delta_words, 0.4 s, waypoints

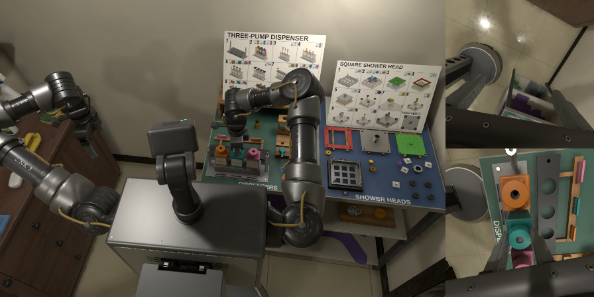R -1 1062 764, -1 100 0, 2 0 100, 35. L -497 891 698, 0 100 0, -5 0 100, 110. Base. Camera 2057, -4 81 59, 100 6 0

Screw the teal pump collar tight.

R near 1 cw 55 tipleft 1 close 6 L right 0 B500500500
